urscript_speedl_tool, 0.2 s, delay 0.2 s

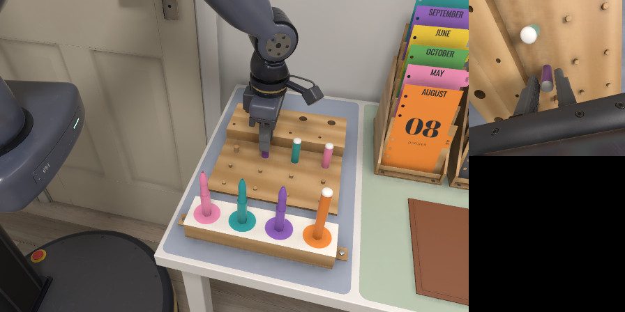R 56 494 571, 0 100 0, -26 0 -96, 24. Base. Camera 537, -1 69 73, 100 2 0

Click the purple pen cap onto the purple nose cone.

speedl(in_tool([0.000, 0.001, -0.020, 0.00, 0.00, 0.00]), a=5)
rq_move(255)
set_base([0.000, 0.000, 0.00])
